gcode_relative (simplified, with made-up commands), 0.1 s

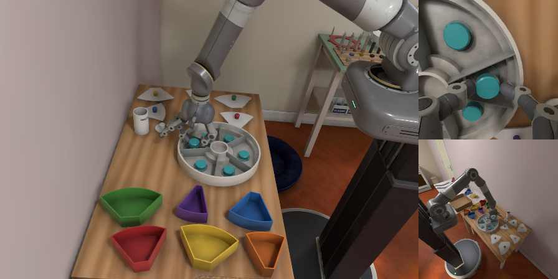R 592 -42 60, 4 -1 -100, 99 -16 5, 36, tips 0 -31 176, 30 114 166, 0 28 178, -30 114 166. Camera 493 829 812, 4 -76 -65, -99 -13 9

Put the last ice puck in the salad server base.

G91 G1 X0.3 Y0.0 Z-3.5 A0.0 B0.0 C0.0 S21.0
M100 (thumb) 0.0 -1.4 0.7
M100 (middle) 0.0 2.3 0.9
